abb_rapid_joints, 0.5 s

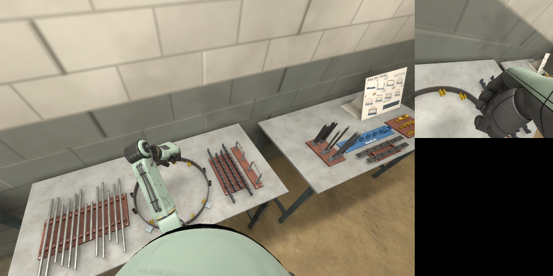R joints -27 17 106 -34 -103 52, 595 150 237, 0 0 -100, 78 -63 0, 10, tips 20 42 147, 31 71 149, 8 71 149, -14 48 79. Torso joints 799. Head -3 49. Camera 108 -4 957, 66 -4 -75, -6 -100 0
MoveAbsJ [-27.4,16.6,106.1,-34.4,-103.5,52.4], vmax, fine, tool0;
g_MoveTo 9.5;
Set_thumb [19.8,42.4,147.4];
Set_index [30.6,71.0,149.1];
Set_middle [8.3,71.0,148.9];
Set_ring [-13.5,48.5,78.6];
Set_torso [798.8];
Set_head [-3.2,48.7];

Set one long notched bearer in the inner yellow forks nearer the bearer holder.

MoveAbsJ [-13.7,16.8,101.5,-32.7,-97.2,51.3], vmax, fine, tool0;
g_MoveTo 15.6;
Set_thumb [19.0,38.6,148.9];
Set_index [30.4,73.7,149.7];
Set_middle [8.0,73.9,149.5];
Set_ring [-13.6,48.3,79.9];
